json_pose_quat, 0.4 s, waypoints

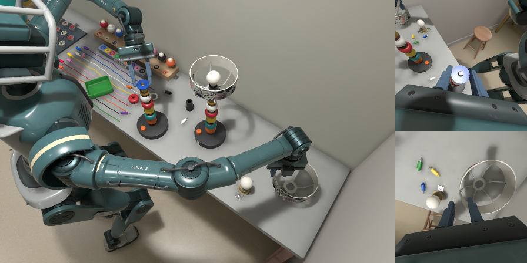R 588 -475 128, 0 0 -100, 84 -54 0, 30. L 342 -12 270, -24 -67 -71, -94 34 -1, 41. Base. Camera 159 -678 1026, 27 45 -85, 85 -52 -1
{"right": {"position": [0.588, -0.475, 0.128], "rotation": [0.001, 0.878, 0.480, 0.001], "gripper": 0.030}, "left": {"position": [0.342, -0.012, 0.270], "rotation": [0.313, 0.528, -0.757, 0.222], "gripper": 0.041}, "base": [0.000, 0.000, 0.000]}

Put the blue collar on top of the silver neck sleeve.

{"left": {"position": [0.342, -0.012, 0.266], "gripper": 0.057}}
